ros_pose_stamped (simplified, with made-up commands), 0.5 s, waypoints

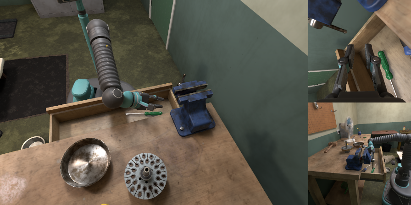R 375 -314 870, 80 30 -52, -15 -73 -66, 21. Camera 309 -717 1480, 5 55 -83, 100 1 7
pose: {position: {x: 0.3747, y: -0.3141, z: 0.8703}, orientation: {x: -0.842, y: 0.226, z: -0.398, w: 0.286}}
gripper: {position: 0.0213}

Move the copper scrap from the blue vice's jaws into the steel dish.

pose: {position: {x: 0.3765, y: -0.3475, z: 0.9330}, orientation: {x: -0.675, y: 0.365, z: -0.424, w: 0.480}}
